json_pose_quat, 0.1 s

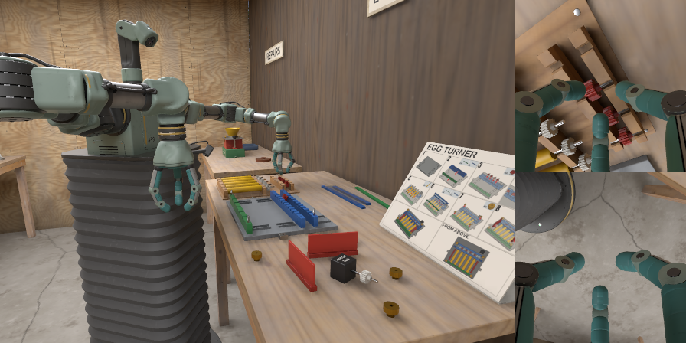R 340 -296 164, 0 -1 -100, 43 -90 1, 37, tips 0 -26 146, 23 13 147, -23 13 147. L 399 555 70, 0 0 -100, 86 51 0, 34, tips 0 26 146, 22 -13 147, -22 -12 146. Base. Camera 728 -919 387, -29 93 -21, 96 29 -2
{"right": {"position": [0.340, -0.296, 0.164], "rotation": [0.003, 0.975, 0.221, 0.000], "gripper": 0.037, "thumb": [0.000, -0.026, 0.146], "index": [0.023, 0.013, 0.147], "middle": [-0.023, 0.013, 0.147]}, "left": {"position": [0.399, 0.555, 0.070], "rotation": [0.001, -0.497, -0.868, 0.000], "gripper": 0.034, "thumb": [0.000, 0.026, 0.146], "index": [0.022, -0.013, 0.147], "middle": [-0.022, -0.012, 0.146]}, "base": [0.000, 0.000, 0.000]}

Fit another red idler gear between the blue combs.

{"right": {"gripper": 0.036, "index": [0.022, 0.013, 0.147]}, "left": {"position": [0.400, 0.554, 0.070], "gripper": 0.035, "thumb": [0.000, 0.026, 0.147]}}
